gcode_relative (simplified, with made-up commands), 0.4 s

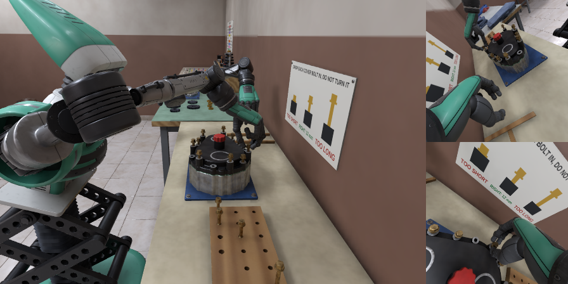R 618 -62 134, 5 -1 -100, 100 -1 5, 10, tips 15 34 124, 24 59 125, 7 60 125, -10 40 66, -22 39 59. L 646 226 119, -1 2 -100, 0 100 2, 30, tips 15 -24 124, 24 -69 125, 6 -69 125, -10 -40 66, -21 -39 60. Base. Camera 485 -762 429, 4 92 -38, 100 -4 1

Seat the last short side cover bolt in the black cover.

T1 G91 G1 X0.0 Y0.0 Z0.0 A0.0 B0.0 C0.0 S23.4
T1 M100 (thumb) -0.4 -3.0 0.4
T1 M100 (index) 0.0 2.7 0.0
T1 M100 (middle) 0.0 3.0 0.3
T2 G91 G1 X0.0 Y0.0 Z0.0 A0.0 B0.0 C0.0 S29.9
